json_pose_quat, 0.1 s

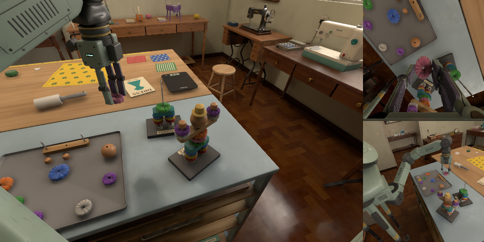R 692 -73 1086, 0 0 -100, 76 -65 0, 40. Base. Camera 231 -40 1338, 67 -37 -64, -48 -88 0
{"arm": {"position": [0.692, -0.073, 1.086], "rotation": [0.003, -0.908, -0.419, 0.000], "gripper": 0.040}, "base": [0.000, 0.000, 0.000]}

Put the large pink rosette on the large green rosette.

{"arm": {"position": [0.699, -0.136, 1.103], "rotation": [0.001, -0.908, -0.419, -0.001], "gripper": 0.036}}
